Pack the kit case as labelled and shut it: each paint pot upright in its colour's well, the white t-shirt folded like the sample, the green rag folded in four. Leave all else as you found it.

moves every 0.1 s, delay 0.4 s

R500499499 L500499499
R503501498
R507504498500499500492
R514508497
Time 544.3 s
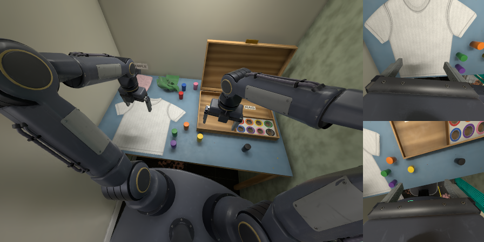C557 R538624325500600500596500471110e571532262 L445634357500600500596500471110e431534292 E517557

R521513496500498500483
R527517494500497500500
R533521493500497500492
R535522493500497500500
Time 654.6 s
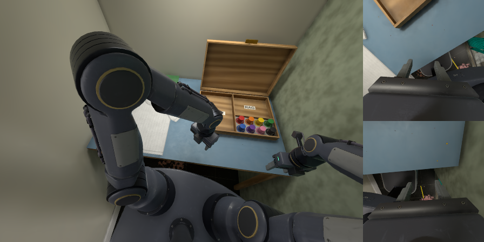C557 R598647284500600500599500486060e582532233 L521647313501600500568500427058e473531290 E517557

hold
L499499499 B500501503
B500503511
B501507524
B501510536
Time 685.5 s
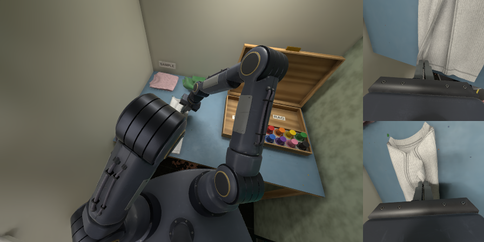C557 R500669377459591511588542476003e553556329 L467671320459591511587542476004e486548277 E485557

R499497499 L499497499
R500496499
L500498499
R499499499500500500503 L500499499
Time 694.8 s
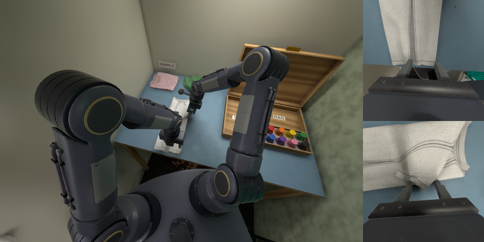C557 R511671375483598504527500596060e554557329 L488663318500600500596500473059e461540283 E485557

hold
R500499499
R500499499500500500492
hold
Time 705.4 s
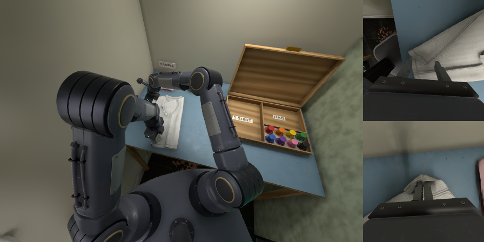C557 R443669394459591511526500596004e520580341 L467667331500600500532500595060e465544286 E485557

hold
hold
L500499499
hold
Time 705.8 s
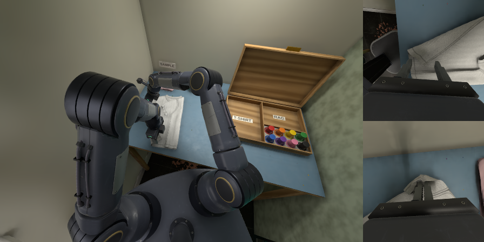C557 R443669394459591511526500596004e520580341 L467667331500600500527500596060e466544287 E485557

hold
L500500499
L500502500
L500504500
L501506500501500500497
L501507499
L501508499
L500508500
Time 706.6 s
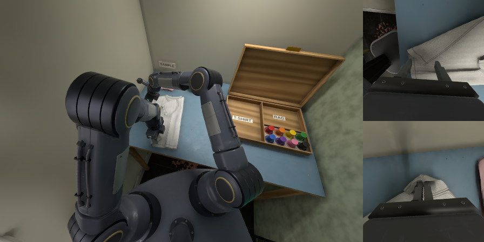C557 R443669394459591511526500596004e520580341 L467668332500600500527500596060e467544287 E485557

L500507501
L500504500
L501502500
hold
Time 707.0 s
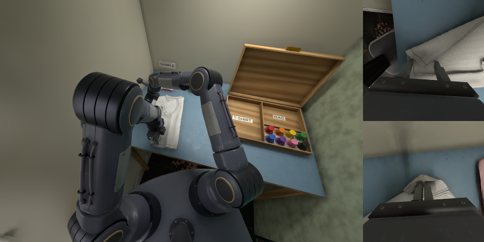C557 R443669394459591511526500596004e520580341 L467672332500600500527500596057e467547289 E485557

L500500499
L500499499500500499492
L500499499
L500499499500500500500
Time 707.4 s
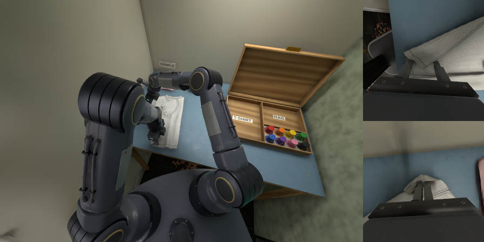C557 R443669394459591511526500596004e520580341 L467673332500600500527500596057e468548291 E485557

hold
L500500499500500500493
hold
hold
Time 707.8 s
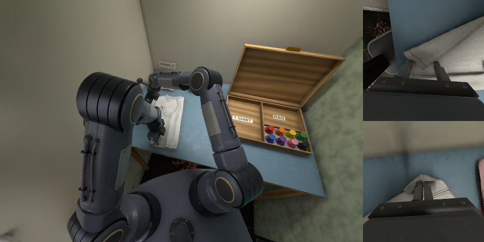C557 R444669394459591511526500596004e520580341 L468673332501600500526500596056e467548291 E485557

hold
L500499499500500500492
hold
L500499499500500500497
hold
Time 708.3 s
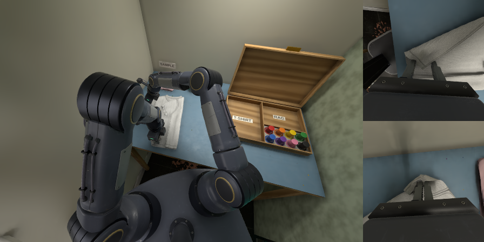C557 R443669394459591511526500596004e520580341 L467673332501600500526500596042e467548291 E485557

L500499500500500500492
hold
L500500499500500500496
hold
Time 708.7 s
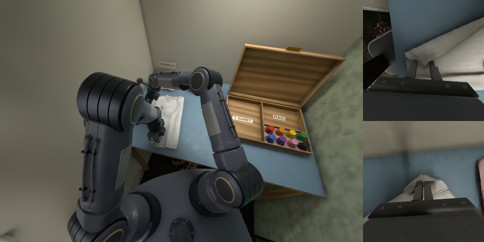C557 R443669394459591511526500596004e520580341 L467673332501600500526500596031e467548291 E485557

hold
hold
L500499499501500500492
hold
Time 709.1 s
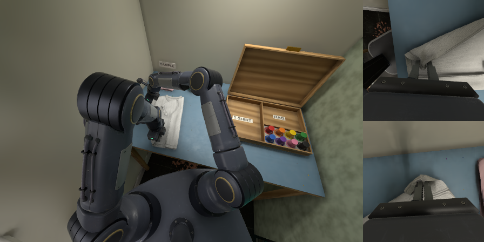C557 R443669394459591511526500596004e520580341 L467673332501600500526500596019e467548291 E485557

L500499499500500500496
hold
L500500499500500500497
hold
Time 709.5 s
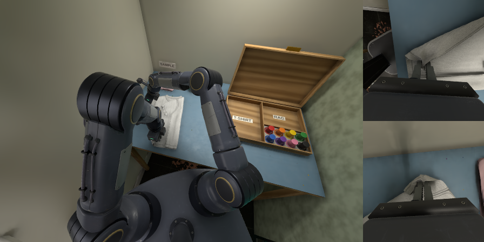C557 R443669394459591511526500596004e520580341 L467673332501600500526499596011e467548291 E485557

hold
hold
hold
hold
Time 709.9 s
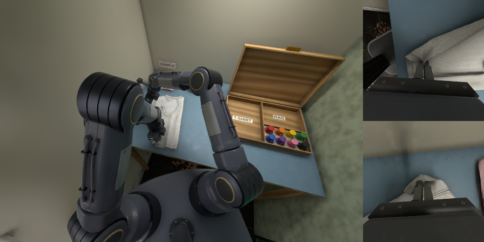C557 R443669394459591511526500596004e520580341 L468673332501600500526500596003e467548291 E485557

R500495499 L497497499500500501500
R500490499500500501500 L492494499501500502500
R501482499500500502500 L486489497501500504500
R502476499501500503500 L480485496501500505500
R503470499501500503500 L475481495502500507500
R503466499501500503500 L472478495502500508500
R503463499501500504500 L472475496502500508500
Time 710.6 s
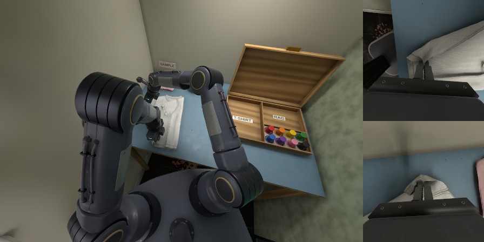C557 R444667394458590511526500596004e520579341 L465672332499600501526500596003e467547290 E485557

R502464499501500504500 L474474496502500508500
R501464500501500505500 L477472497502500508500
R501462500502500506500 L480470497502500508500
R501463500502500507500 L483468498502500508500
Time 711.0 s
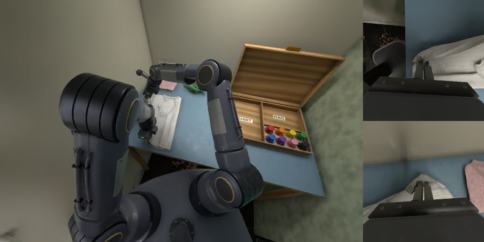C557 R445651394453588513527500596004e526570338 L453662330487599504527500596003e467541281 E485557

R500462499502500507500 L484466498502500508500
R500463500502499507500 L485466499502500508500e508494478
R500463500502499507500 L486466499502500508500
R500462500502500507500 L486466499502500508500
